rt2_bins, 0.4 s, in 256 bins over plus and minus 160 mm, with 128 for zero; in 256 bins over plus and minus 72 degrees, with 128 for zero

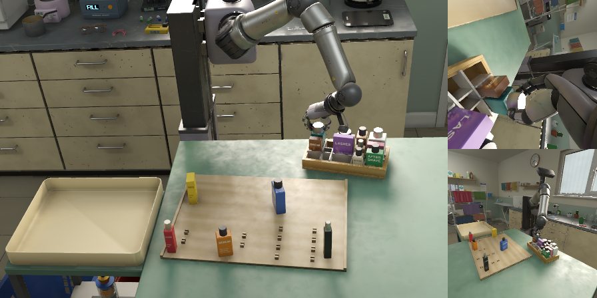R 327 -333 103, 9 42 -90, -97 24 2, 30, tips 13 18 104, 20 60 106, 5 60 105, -8 35 51. Base. Camera 268 -1876 1102, -13 81 -57, 99 10 -8

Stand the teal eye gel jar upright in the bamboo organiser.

0 128 128 121 128 128 128 208 128 128 128 128 128 128 128 128 128 128 128 128 128 128 128
